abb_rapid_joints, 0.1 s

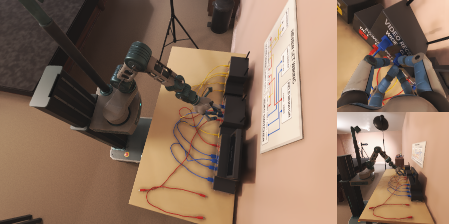R joints -71 81 29 117 2 -13 81, 646 47 107, 72 -17 -68, -10 -99 14, 26, tips 0 -23 158, 31 0 158, 0 23 157, 7 0 143. Torso joints 574. Base. Camera 506 -336 1064, -13 36 -92, 99 11 -10
MoveAbsJ [-70.6,81.1,28.5,116.6,2.0,-12.5,81.1], vmax, fine, tool0;
g_MoveTo 26.2;
Set_thumb [0.0,-22.6,157.9];
Set_index [31.0,0.0,157.7];
Set_middle [0.0,22.6,157.5];
Set_ring [7.2,0.0,142.5];
Set_torso [573.7];
Set_base [0.0,0.0,0.0];

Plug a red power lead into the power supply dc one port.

MoveAbsJ [-71.5,83.7,24.2,120.3,0.4,-11.8,79.9], vmax, fine, tool0;
g_MoveTo 26.5;
Set_thumb [0.0,-22.5,158.0];
Set_index [31.2,0.0,157.8];
Set_middle [0.0,22.7,157.5];
Set_ring [6.9,0.0,142.8];
Set_base [0.1,0.0,0.0];
